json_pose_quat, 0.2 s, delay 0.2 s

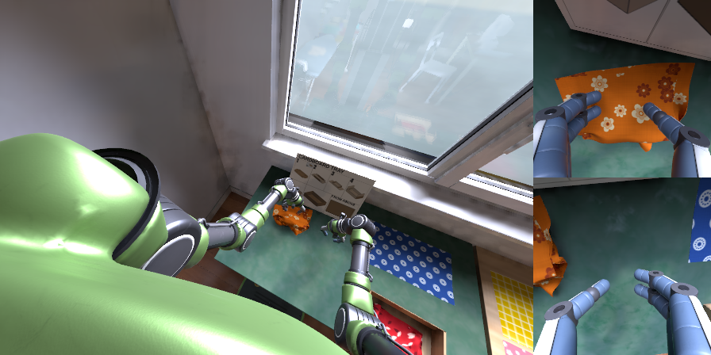R 480 -142 92, 0 -5 -100, 0 -100 5, 33, tips 0 -26 146, 12 25 147, -12 24 147. L 544 90 54, -1 0 -100, 11 -99 0, 57, tips 0 38 146, 12 -36 147, -12 -36 147. Base. Camera 98 32 1010, 50 25 -83, 45 -89 0
{"right": {"position": [0.480, -0.142, 0.092], "rotation": [0.027, 1.000, -0.002, 0.000], "gripper": 0.033, "thumb": [0.000, -0.026, 0.146], "index": [0.012, 0.025, 0.147], "middle": [-0.012, 0.024, 0.147]}, "left": {"position": [0.544, 0.090, 0.054], "rotation": [0.001, 0.999, 0.054, -0.003], "gripper": 0.057, "thumb": [0.000, 0.038, 0.146], "index": [0.012, -0.036, 0.147], "middle": [-0.012, -0.036, 0.147]}, "base": [0.000, 0.000, 0.000]}

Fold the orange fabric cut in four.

{"right": {"gripper": 0.034, "middle": [-0.012, 0.024, 0.146]}, "left": {"position": [0.546, 0.097, 0.031], "rotation": [-0.001, 0.998, 0.059, 0.001], "gripper": 0.058, "index": [0.012, -0.037, 0.147], "middle": [-0.012, -0.037, 0.147]}}
